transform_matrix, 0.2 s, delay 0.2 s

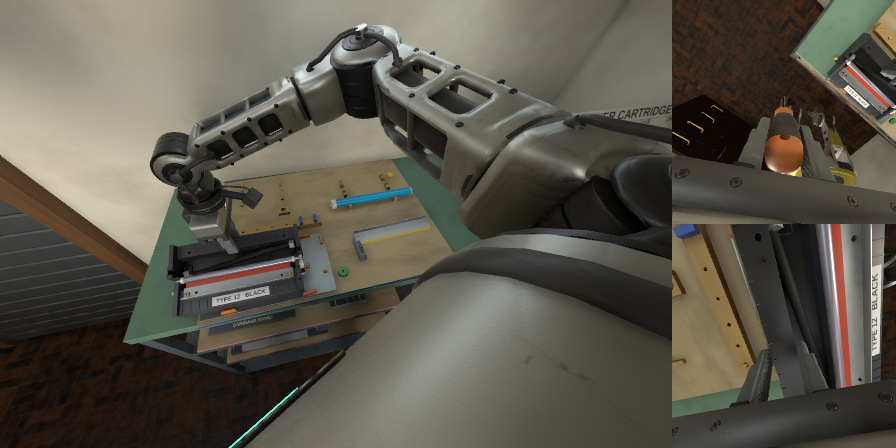R 457 -36 95, 0 -1 -100, -91 42 -1, 29. L 337 250 370, 0 0 -100, 0 -100 0, 33. Base. Head -38 51. Camera 101 -46 498, 50 -38 -78, -61 -79 0
right matrix: -0.424 -0.906 0.005 0.457 -0.906 0.424 -0.006 -0.036 0.003 -0.007 -1.000 0.095; gripper: 0.029
left matrix: 1.000 0.005 -0.004 0.337 0.005 -1.000 0.002 0.250 -0.004 -0.002 -1.000 0.370; gripper: 0.033
base: 0.000 0.000 0.000
head: -0.656 0.894

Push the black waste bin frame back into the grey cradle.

right matrix: -0.422 -0.907 -0.003 0.452 -0.907 0.422 -0.001 -0.047 0.002 0.002 -1.000 0.096; gripper: 0.019
left matrix: 1.000 0.005 -0.003 0.336 0.005 -1.000 0.003 0.249 -0.003 -0.003 -1.000 0.371; gripper: 0.000
